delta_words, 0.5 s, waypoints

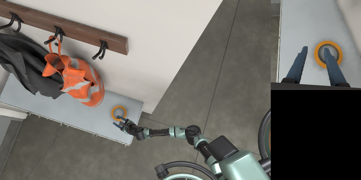R -122 1597 114, -60 72 36, 52 0 86, 40. Camera 1689, 0 98 19, 100 0 0

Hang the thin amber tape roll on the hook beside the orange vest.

R left 2 down 46 away 4
